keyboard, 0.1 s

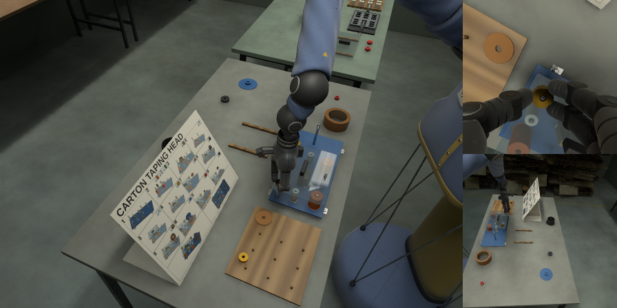R 158 803 641, 0 100 0, -2 0 100, 16, tips 0 -19 176, 15 19 177, -15 19 178. Base. Camera 903, 0 73 69, 100 0 0

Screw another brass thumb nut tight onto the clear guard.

> a1 e11 x15
